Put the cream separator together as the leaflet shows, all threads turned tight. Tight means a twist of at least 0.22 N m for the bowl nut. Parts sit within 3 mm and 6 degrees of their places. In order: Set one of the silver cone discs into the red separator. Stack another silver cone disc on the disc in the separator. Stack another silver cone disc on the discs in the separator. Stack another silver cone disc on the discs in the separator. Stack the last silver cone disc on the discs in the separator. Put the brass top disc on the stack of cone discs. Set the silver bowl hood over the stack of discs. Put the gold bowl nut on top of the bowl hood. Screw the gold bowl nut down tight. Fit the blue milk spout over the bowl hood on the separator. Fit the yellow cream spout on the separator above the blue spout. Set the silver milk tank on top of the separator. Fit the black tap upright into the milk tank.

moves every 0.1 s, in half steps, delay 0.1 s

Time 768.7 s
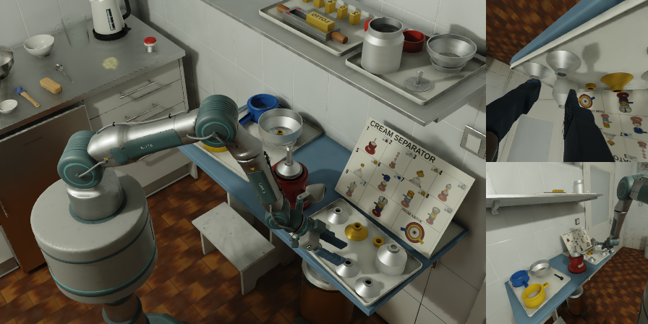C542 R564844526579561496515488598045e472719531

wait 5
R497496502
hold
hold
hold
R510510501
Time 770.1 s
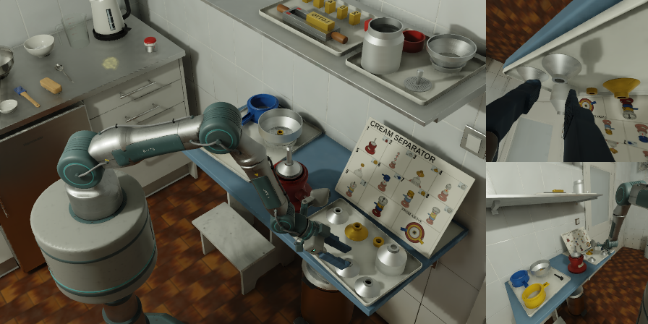C542 R569850526579561496515488598045e474726531

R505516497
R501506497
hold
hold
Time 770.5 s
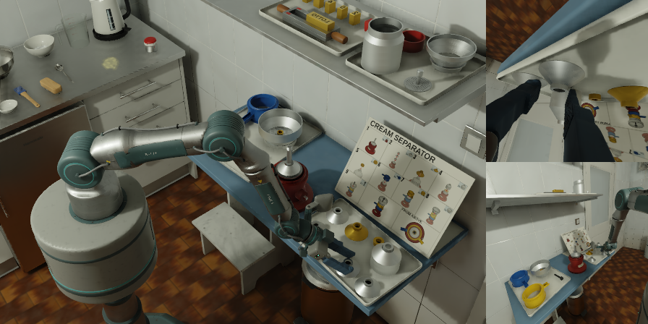C542 R571854526580560495515488598045e476732531

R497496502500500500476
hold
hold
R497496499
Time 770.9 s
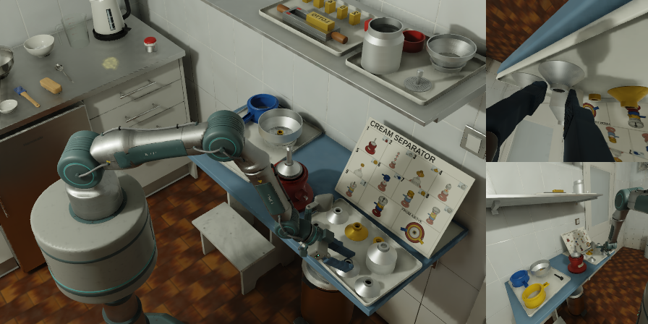C542 R571854526580560495515488598028e476731531

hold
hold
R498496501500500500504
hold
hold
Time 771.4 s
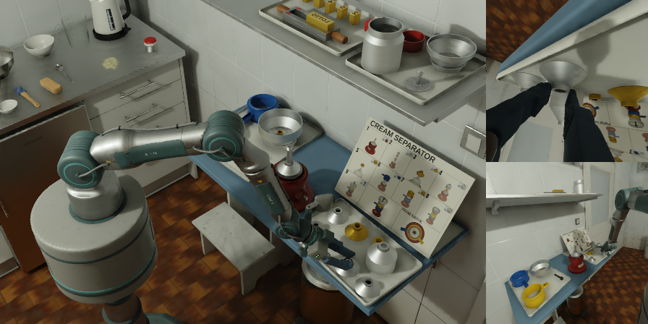C542 R571854526580560495515488598028e476731531

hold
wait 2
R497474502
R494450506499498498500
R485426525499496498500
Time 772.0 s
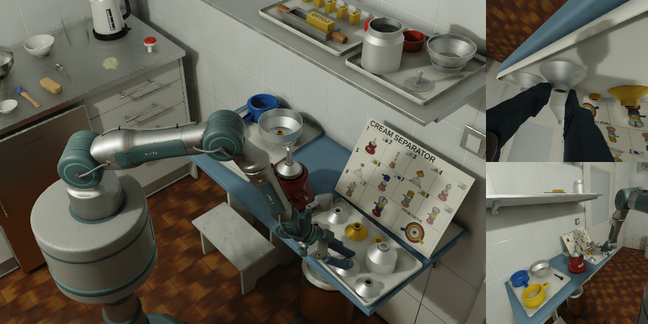C542 R571853526580560495515488598028e475730531

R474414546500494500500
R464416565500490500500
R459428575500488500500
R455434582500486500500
